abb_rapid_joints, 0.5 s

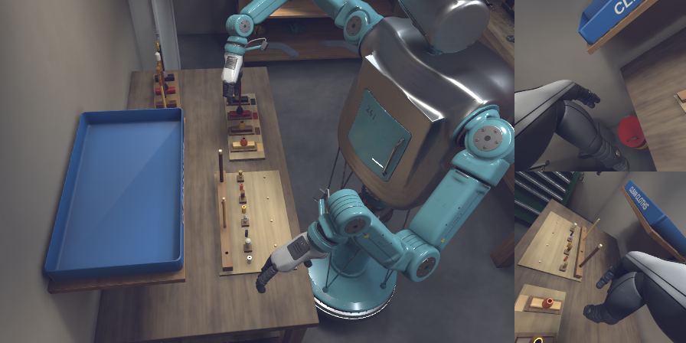R joints 29 95 -42 110 116 -42 -43, 384 -402 234, -1 3 -100, 71 70 2, 21, tips 15 21 124, 16 72 125, 6 43 74. L joints 43 17 -10 108 18 -106 15, 537 247 293, 0 0 -100, -100 0 0, 96, tips 15 12 123, 21 -106 124, 4 -106 125. Torso joints 395. Base. Camera 782 552 1104, -30 -56 -77, -90 43 4
T_ROB_R: MoveAbsJ [29.2,95.1,-42.2,109.7,116.0,-42.0,-42.7], vmax, fine, tool0;
T_ROB_R: g_MoveTo 21.1;
T_ROB_R: Set_thumb [15.1,21.4,124.4];
T_ROB_R: Set_index [15.5,71.8,125.3];
T_ROB_R: Set_middle [6.4,43.2,74.0];
T_ROB_L: MoveAbsJ [42.9,17.0,-10.1,107.6,17.7,-106.1,14.9], vmax, fine, tool0;
T_ROB_L: g_MoveTo 96.0;
T_ROB_L: Set_thumb [15.2,12.0,123.1];
T_ROB_L: Set_index [21.2,-105.7,124.2];
T_ROB_L: Set_middle [4.1,-106.2,125.3];
Set_torso [394.9];
Set_base [0.0,0.0,0.0];

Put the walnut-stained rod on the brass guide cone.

T_ROB_R: MoveAbsJ [38.7,69.4,-38.3,111.8,79.0,-57.7,-7.3], vmax, fine, tool0;
T_ROB_R: g_MoveTo 21.4;
T_ROB_R: Set_thumb [15.3,21.5,124.4];
T_ROB_R: Set_index [15.3,72.6,126.0];
T_ROB_R: Set_middle [6.4,43.9,73.5];
T_ROB_L: MoveAbsJ [42.9,17.0,-10.1,107.6,17.8,-106.0,14.8], vmax, fine, tool0;
Set_base [-0.1,-0.1,0.0];
